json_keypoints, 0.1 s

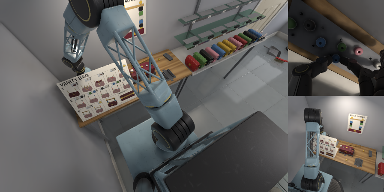R 678 261 37, 2 -4 -100, 50 -87 4, 17, tips 0 -21 175, 30 115 165, 0 19 177, -30 115 165. Camera -1 171 799, 44 -25 -86, -49 -87 0
{"arm": {"points": [675.7, 265.5, 156.5, 669.2, 276.9, 35.8, 687.5, 244.8, 37.5], "thumb": [0.0, -21.4, 175.1], "index": [30.3, 115.1, 164.7], "middle": [0.0, 18.8, 177.0], "ring": [-30.3, 114.6, 164.9]}}

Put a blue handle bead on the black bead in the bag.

{"arm": {"points": [675.2, 264.7, 171.3, 672.4, 269.9, 51.0, 683.5, 250.4, 51.9], "thumb": [0.0, -7.9, 170.1], "index": [30.3, 107.1, 169.7], "middle": [0.0, -1.2, 169.0], "ring": [-30.3, 106.6, 169.9]}}
